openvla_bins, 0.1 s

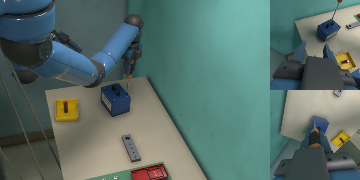R -24 -90 1423, -9 78 63, -55 48 -68, 30. L -277 -170 1548, 77 55 32, -20 68 -71, 55. Base. Camera 1076, 9 -77 -63

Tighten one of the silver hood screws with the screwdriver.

128 128 127 132 93 99 1 128 128 128 128 128 128 148 128 128 128
